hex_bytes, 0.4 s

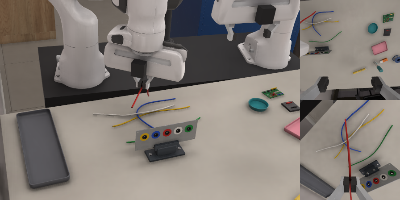R 13 527 868, 0 100 0, 95 0 -30, 3. L 257 374 863, 0 100 0, 96 0 28, 80. Camera 1445, 3 55 83, 100 -6 0

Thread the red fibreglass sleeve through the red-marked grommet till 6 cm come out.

85886F8927FA802480FF4800800800800800800000
